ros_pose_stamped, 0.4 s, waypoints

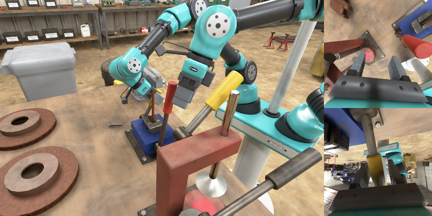R 571 -272 140, -60 39 -70, -42 -90 -13, 48. L 689 -24 296, 38 -5 -92, -82 -48 -31, 59. Camera 1022 272 562, -55 -62 -56, -76 65 3
right_pose: {position: {x: 0.5706, y: -0.2721, z: 0.1404}, orientation: {x: -0.905, y: 0.175, z: 0.361, w: 0.144}}
right_gripper: {position: 0.0477}
left_pose: {position: {x: 0.6892, y: -0.0238, z: 0.2959}, orientation: {x: -0.841, y: 0.504, z: -0.181, w: 0.076}}
left_gripper: {position: 0.0589}

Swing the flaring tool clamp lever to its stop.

right_pose: {position: {x: 0.5703, y: -0.2716, z: 0.1375}, orientation: {x: -0.905, y: 0.175, z: 0.360, w: 0.144}}
right_gripper: {position: 0.0077}
